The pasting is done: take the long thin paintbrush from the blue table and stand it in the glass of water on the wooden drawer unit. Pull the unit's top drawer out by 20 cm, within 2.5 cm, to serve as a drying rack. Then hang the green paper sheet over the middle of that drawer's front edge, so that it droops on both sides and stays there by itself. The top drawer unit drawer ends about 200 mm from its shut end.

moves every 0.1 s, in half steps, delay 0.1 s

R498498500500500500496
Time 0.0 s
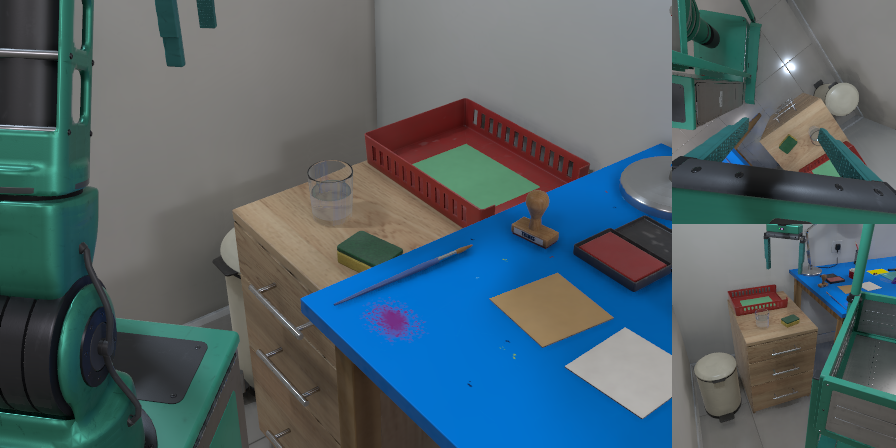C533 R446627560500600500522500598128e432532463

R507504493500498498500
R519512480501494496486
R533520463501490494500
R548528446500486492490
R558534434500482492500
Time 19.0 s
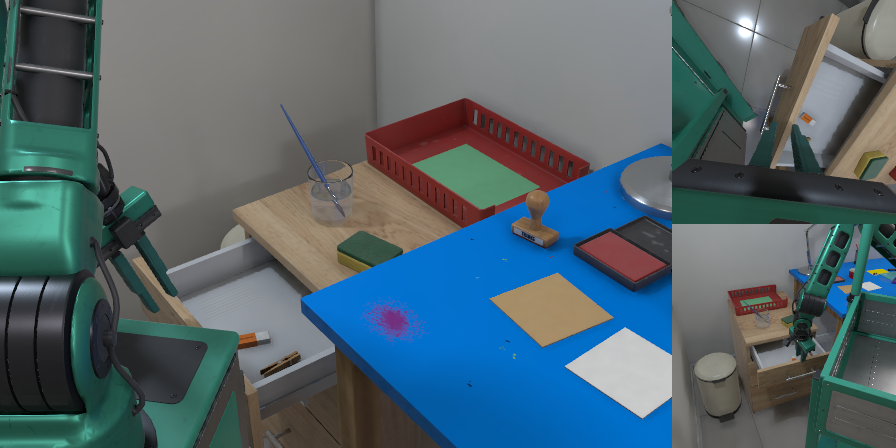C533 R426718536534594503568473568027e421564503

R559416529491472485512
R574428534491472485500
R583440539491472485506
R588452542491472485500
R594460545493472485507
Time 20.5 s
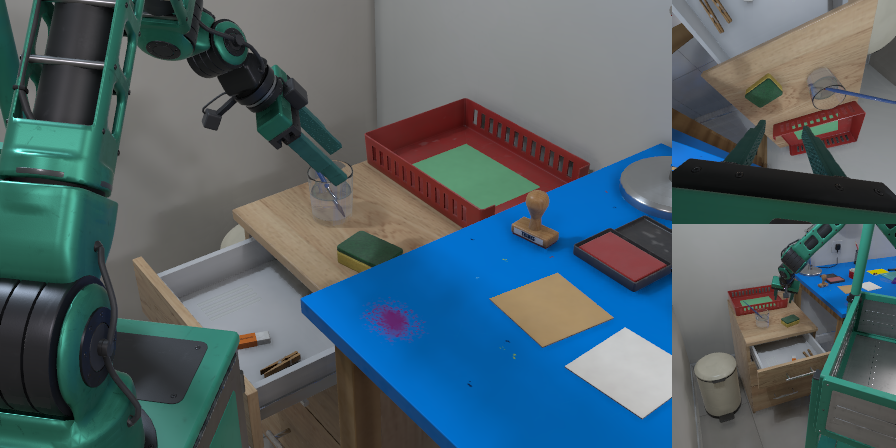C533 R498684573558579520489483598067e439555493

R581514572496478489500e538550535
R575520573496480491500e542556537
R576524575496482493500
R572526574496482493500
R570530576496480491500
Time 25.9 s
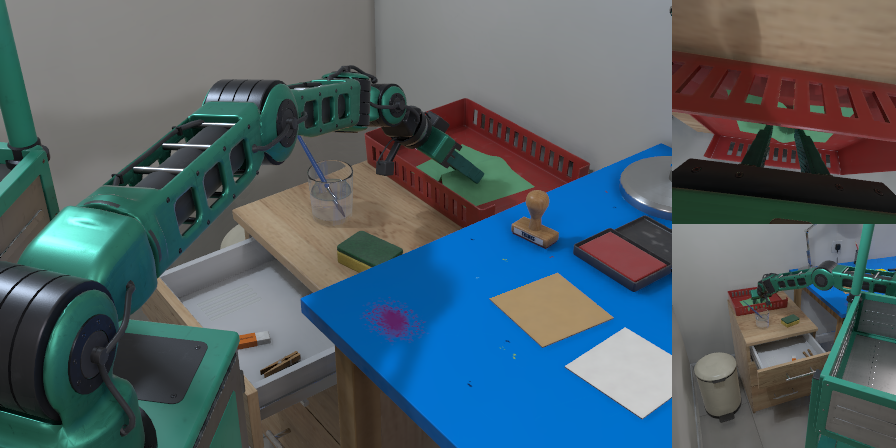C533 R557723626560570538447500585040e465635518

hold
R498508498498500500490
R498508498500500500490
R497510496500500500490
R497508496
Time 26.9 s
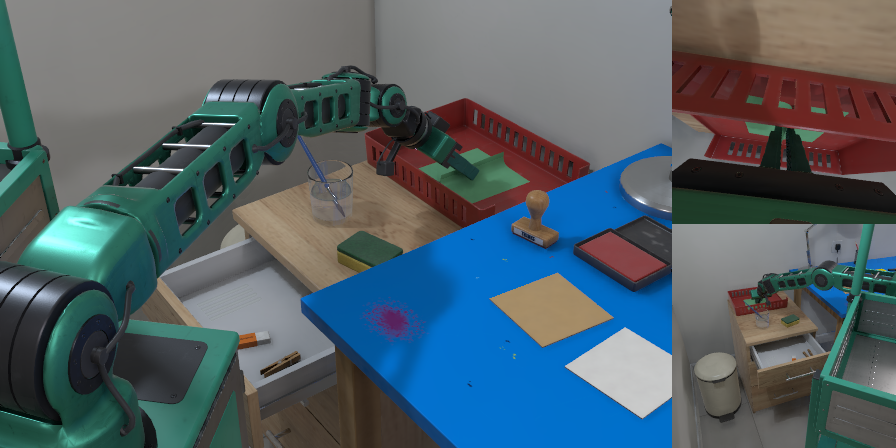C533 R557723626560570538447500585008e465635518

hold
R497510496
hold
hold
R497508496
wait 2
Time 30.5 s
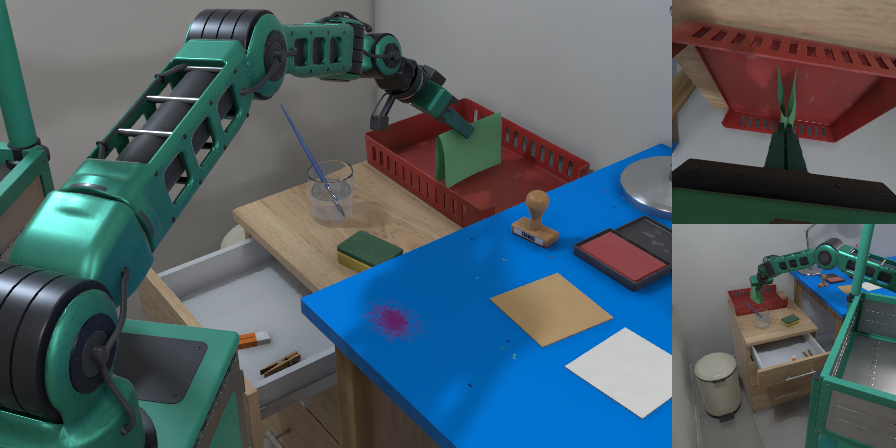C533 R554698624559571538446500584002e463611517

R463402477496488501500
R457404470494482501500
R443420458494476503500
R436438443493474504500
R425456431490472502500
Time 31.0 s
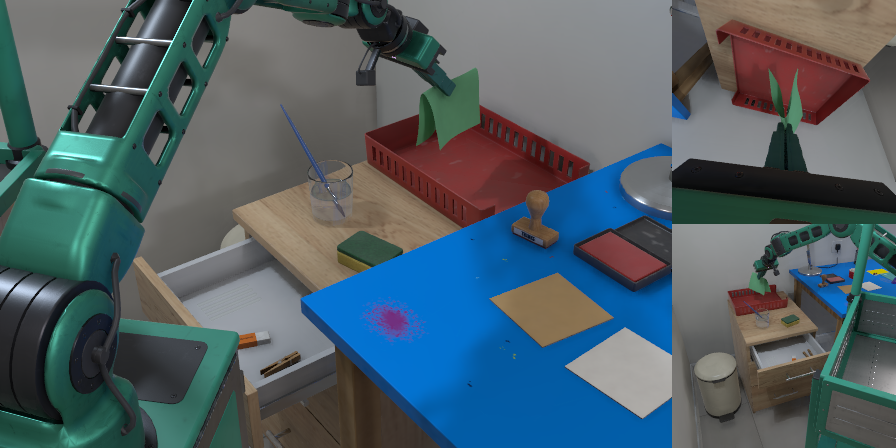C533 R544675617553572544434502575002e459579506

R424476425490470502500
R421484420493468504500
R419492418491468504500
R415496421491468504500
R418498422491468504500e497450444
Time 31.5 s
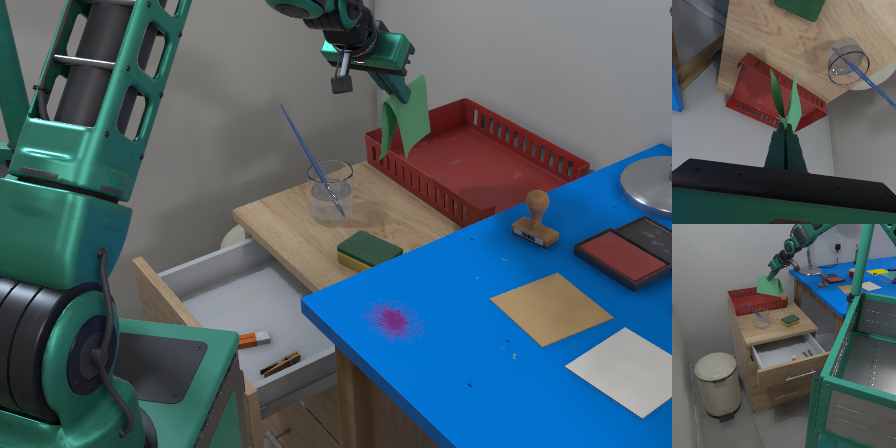C533 R521668594537577553414507550002e454553487

R418504424491468504500
R410508428491466504500
R409514430490466502500
R403518433490466502500
R403524440489466504500
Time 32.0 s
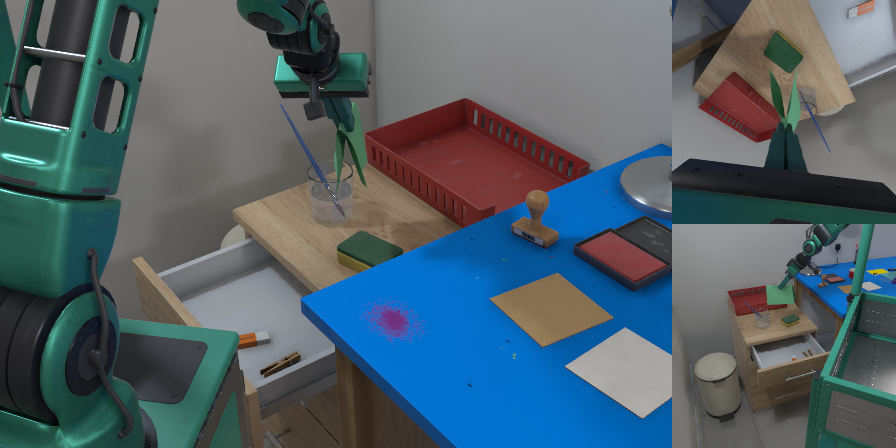C533 R497670574519581555403508521002e449540471

R403528442489464504500
R402534446490466502500
R398538449490466502500
R397540451491466504500
R401540454491466504500
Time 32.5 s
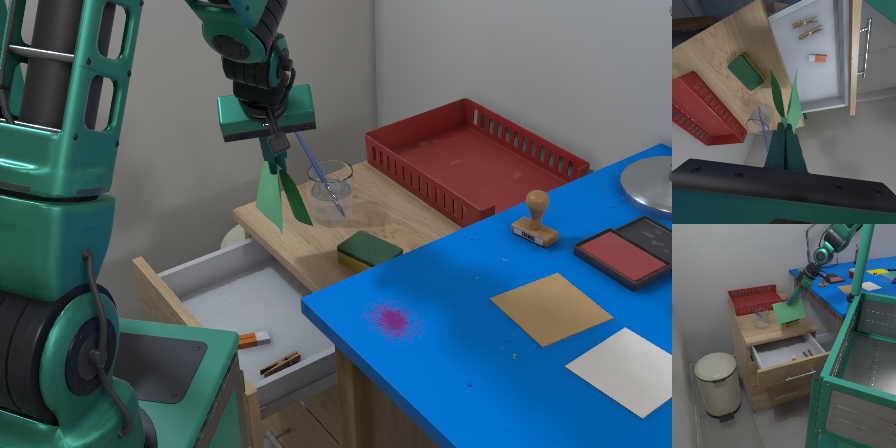C533 R470678558500586551401507488002e446535465

R402540456491466504500e503510516
R404540456490468502500
R408544455492470502500
R419548459492472502500
R430554465493476504500
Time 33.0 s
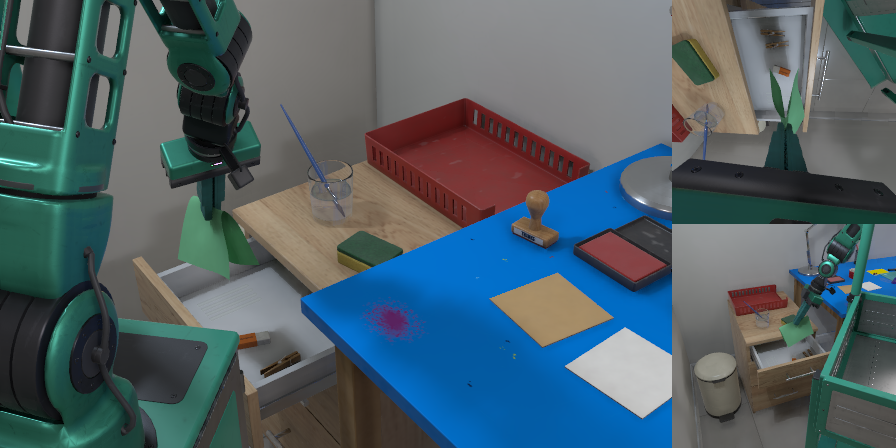C533 R444690546484589542409503459002e443536468

R444554472494482503500
R461546477496488501500
R475534485498492500500
R489518494500496500500
R495506497
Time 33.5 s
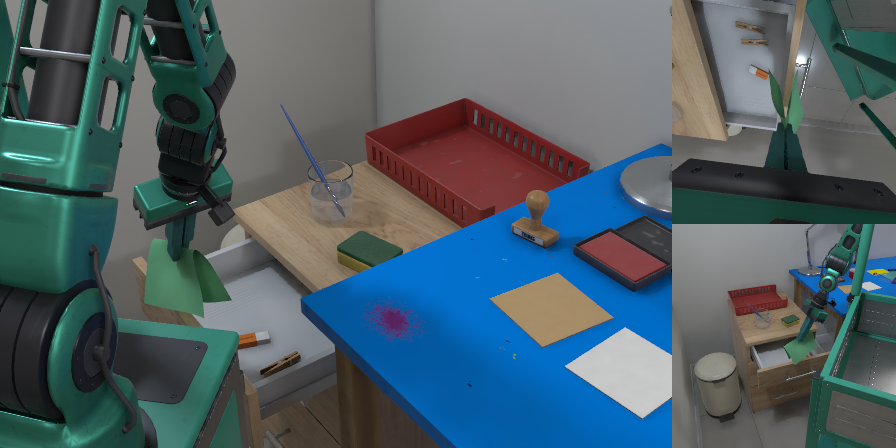C533 R433702539477591536415500447002e444542477

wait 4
R498500502
hold
R498500502
hold
hold
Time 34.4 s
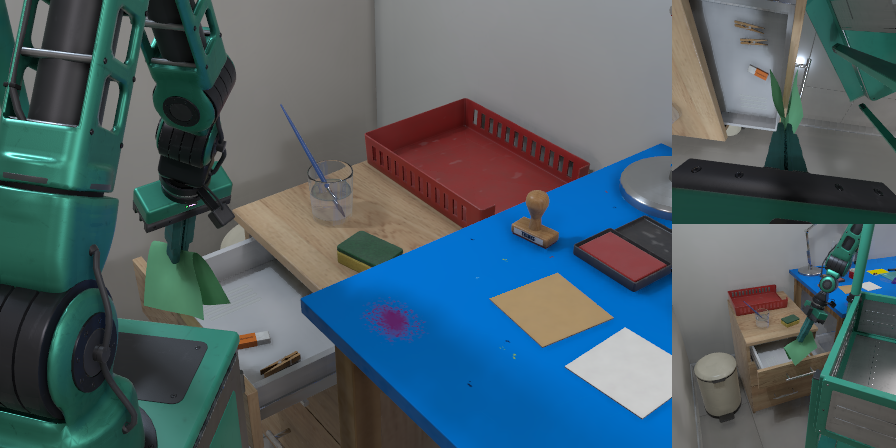C533 R433703539477591536415500447002e445543478

hold
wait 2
R505508503500510500500
R510516508500518500500
R510524508500520500500
R507532507500518500500
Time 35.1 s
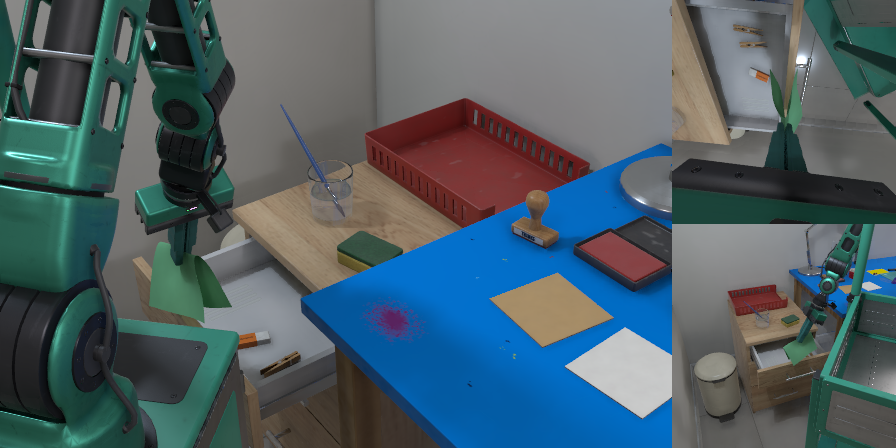C533 R434704540480590538412500453002e445544480

R503534504500510500500
R496534501502504500500
R493534497504500499500e522534530
R493536495504498501500e529536531
R491532496507498503500
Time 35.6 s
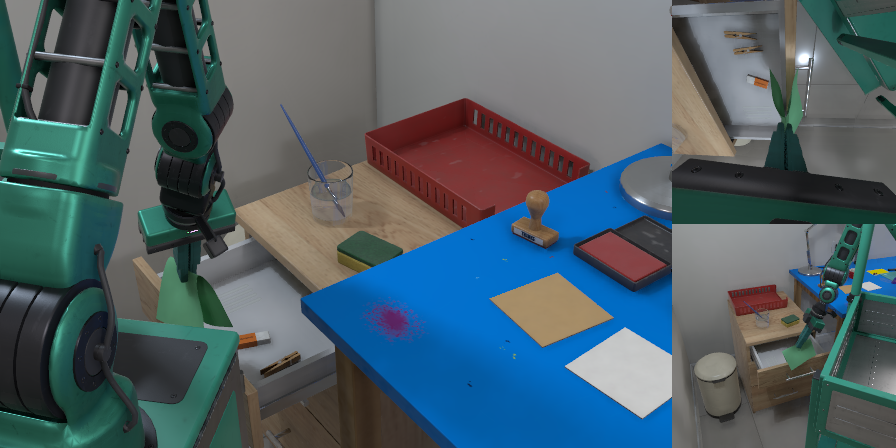C533 R435714541483590540408500460002e446551488

R491530496511498504500
R489530496516494509500
R491528496521490512500
R493524497525490511500
R496520499525490513500
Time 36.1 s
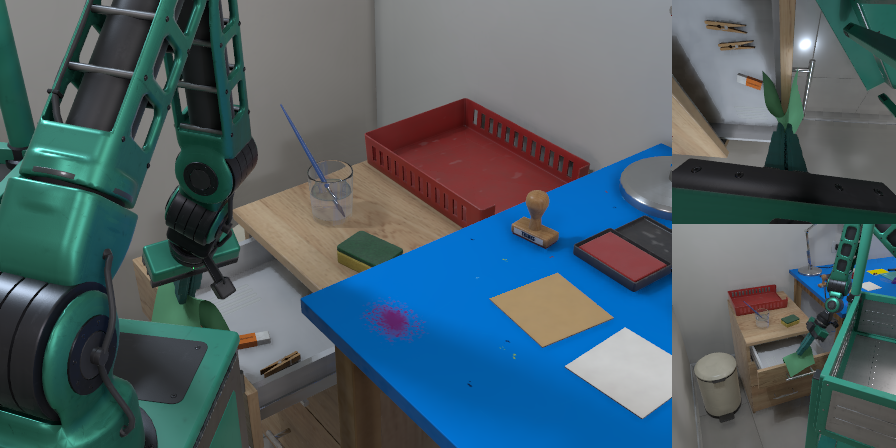C533 R433723539475583550410499456002e458563495

R496516499521490512500
R496512499518494509500
R496504501511496506500
hold
hold
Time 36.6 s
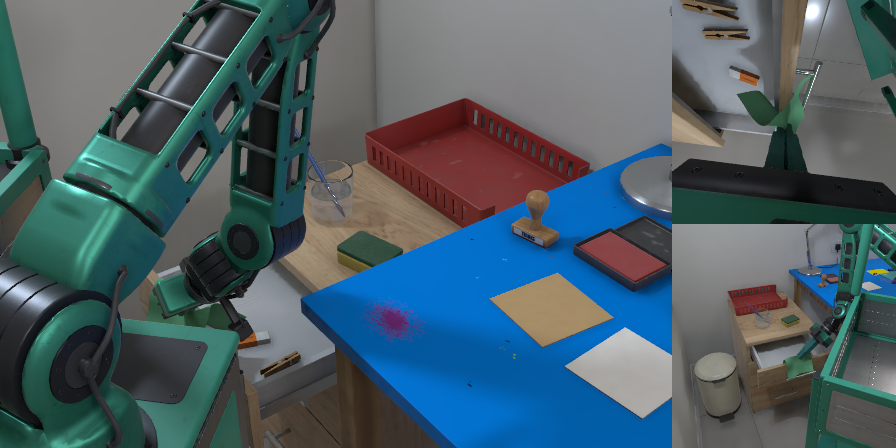C533 R432727539465571561413500450002e480581496

hold
hold
hold
R498502500500508500500
R498504500500516500500
R498502500500516498500
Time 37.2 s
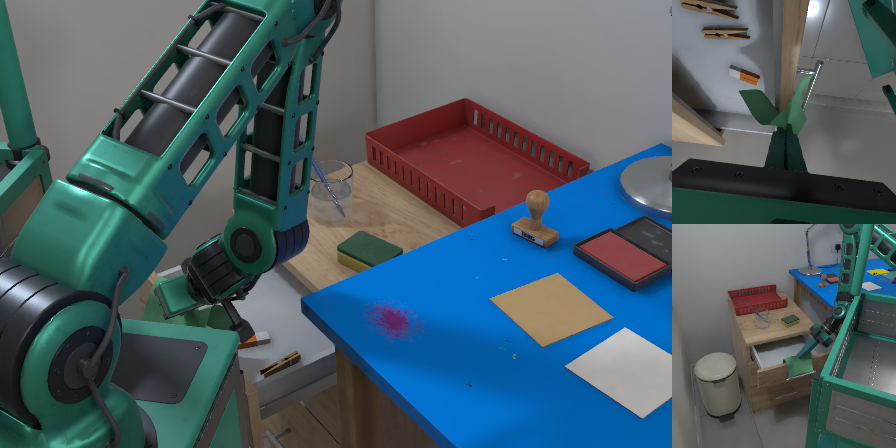C533 R432727539466570562412500452002e481582496

R498502500500514498500
R498502500500508500500
R498502498
hold
R496502501498500500500
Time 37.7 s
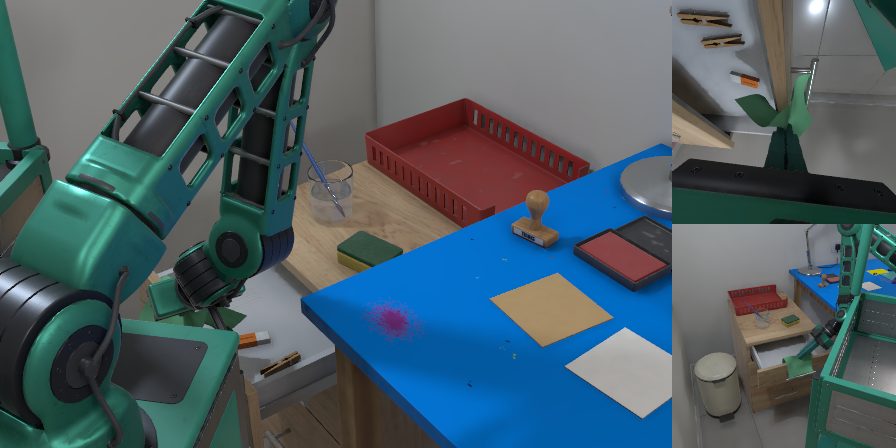C533 R432727539472570566408501461002e480583498

hold
hold
hold
hold
R498498500500500500500
hold
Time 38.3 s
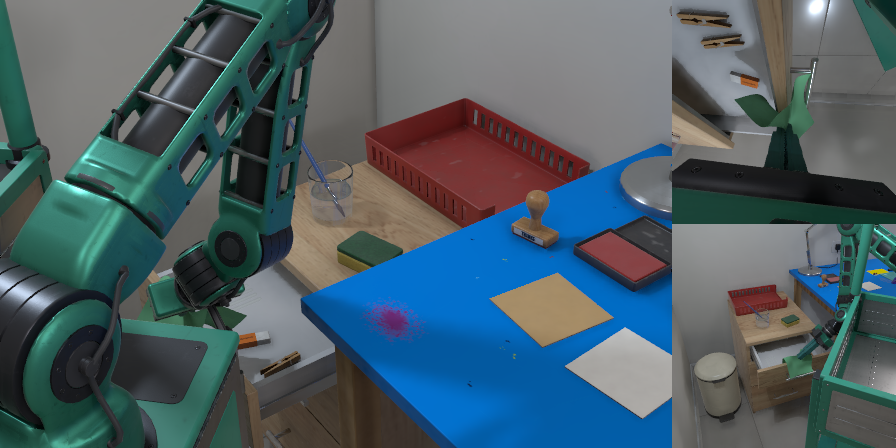C533 R432727539473570566408501461002e479583498

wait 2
R498500502500500500540
R498500502500500500540
R498500500500500500540
R498500500500500500540
R498500500498500500524
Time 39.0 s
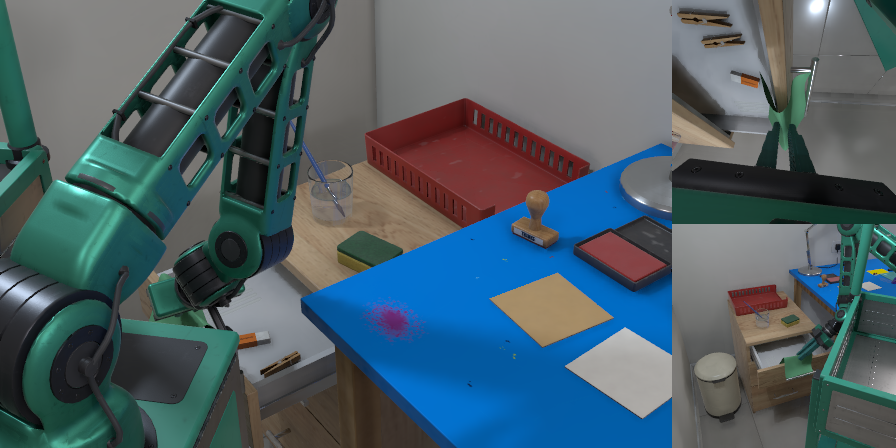C533 R433727539472570566408501461015e480583498

hold
hold
hold
R498492502500500498508
R498478500496500499500
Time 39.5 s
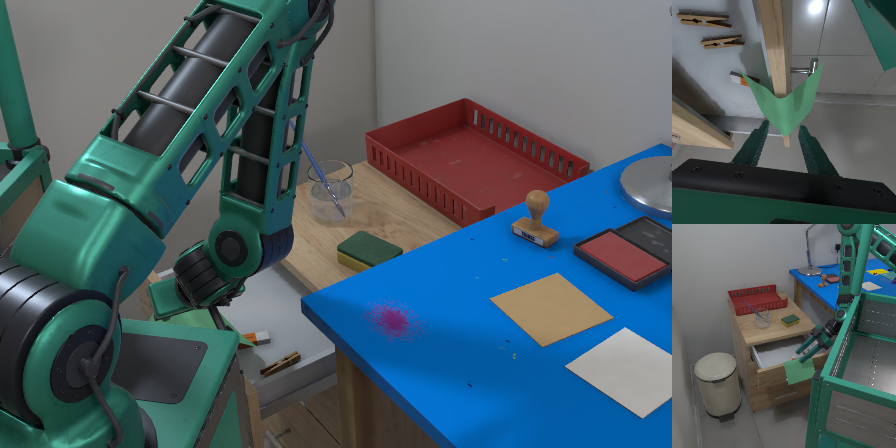C533 R432727539472570565408500461055e479583498

R496456501491500498516
R498432502487500494500
R498414502484500493515
R500410502484500493500
R500420502486500492506
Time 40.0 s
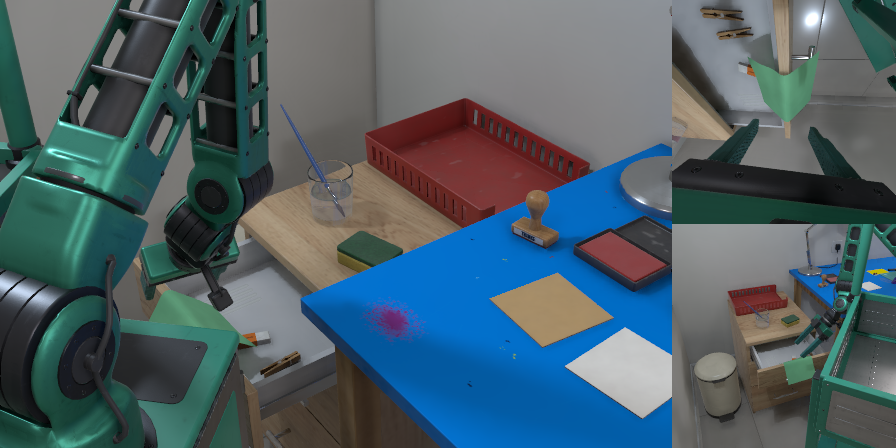C533 R433713539475576559408500461094e462559489

R498442502489500496500
R498462500493500497500
hold
hold
hold
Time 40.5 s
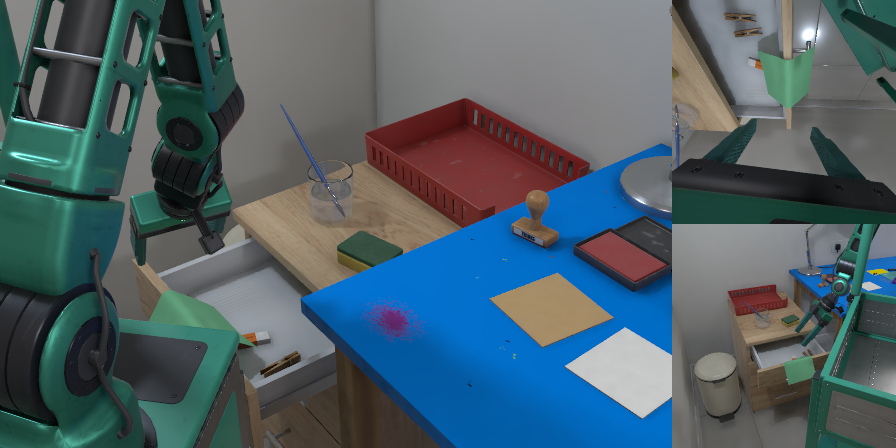C533 R433699539477582553408500461100e450543476

hold
hold
hold
hold
hold
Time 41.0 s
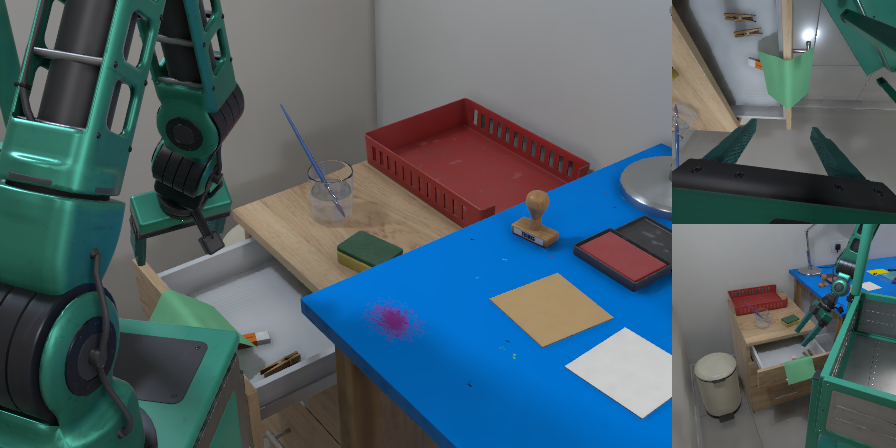C533 R433699539477582553408500461100e450543476

hold
hold
hold
hold
hold
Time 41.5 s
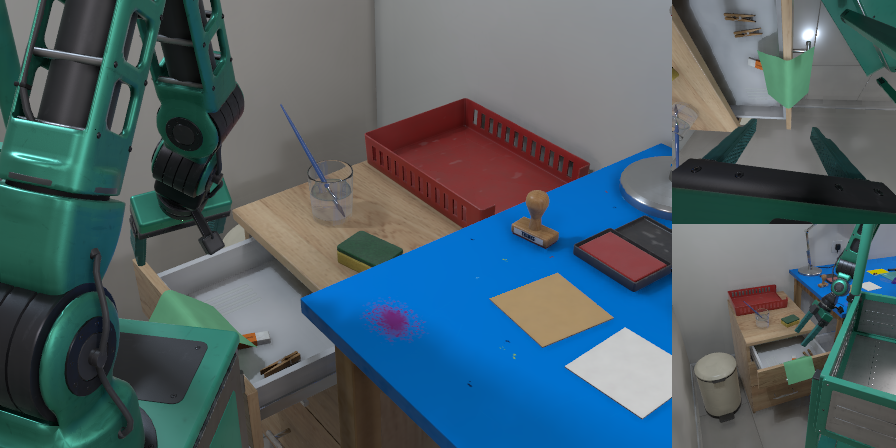C533 R433699539477582553408500461100e450543476

done
